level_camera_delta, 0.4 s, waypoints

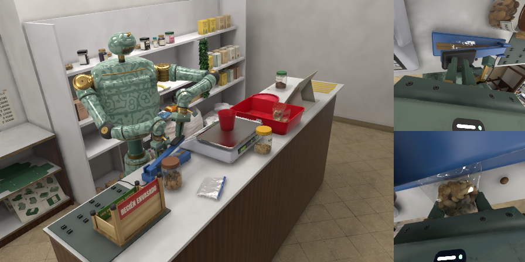R -251 911 1523, 0 100 -1, -61 -1 -79, 55. L -144 767 1526, -20 94 -26, -64 -33 -69, 12. Base. Camera 942, -2 44 90, 100 5 0

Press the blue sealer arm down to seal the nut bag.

R500500500500500500499 L508555511500500500501 B500500500
